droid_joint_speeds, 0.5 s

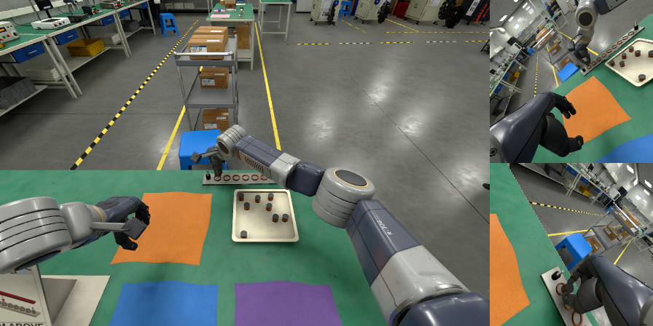R joints -8 75 -77 36 61 -50 18, 666 104 57, 0 0 -100, 86 50 0, 7, tips 15 31 124, 15 61 125, 7 45 62, -10 42 56, -22 42 51. L joints 86 96 -87 140 64 -67 62, 357 242 172, 0 0 -100, -100 0 0, 42, tips 15 -18 125, 23 -75 125, 6 -75 125, -10 -40 66, -21 -39 60. Torso joints 525. Base. Head 0 43. Camera 117 2 611, 73 0 -68, 0 -100 0

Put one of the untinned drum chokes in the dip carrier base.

[-0.09, 0.00, 0.03, -0.17, 0.04, 0.05, -0.09, 1.00, 0.000, 0.000, 0.000, 0.000, 0.000, 0.000, 0.000, 0.000, 0.000, 0.000, 0.000, 0.000, 0.000, 0.000, 0.000, 0.00, 0.00, 0.00, 0.00, 0.00, 0.00, 0.00, 0.57, 0.000, 0.000, 0.000, 0.000, 0.000, 0.000, 0.000, 0.000, 0.000, 0.000, 0.000, 0.000, 0.000, 0.000, 0.000, 0.000, 0.000, 0.000, 0.000, 0.00, 0.00]
